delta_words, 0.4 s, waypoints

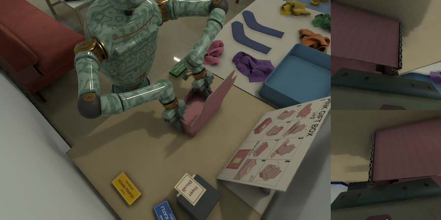R 51 774 435, 38 84 -40, 64 8 76, 15. L 199 768 606, 43 82 -37, 65 0 76, 9. Base. Camera 1597, -3 82 57, 100 3 0

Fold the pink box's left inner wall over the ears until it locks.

R right 1 down 14 near 3 tipnear 2 tipright 1 close 1 L right 5 down 17 away 2 tipaway 3 tipright 3 close 1 B500500500
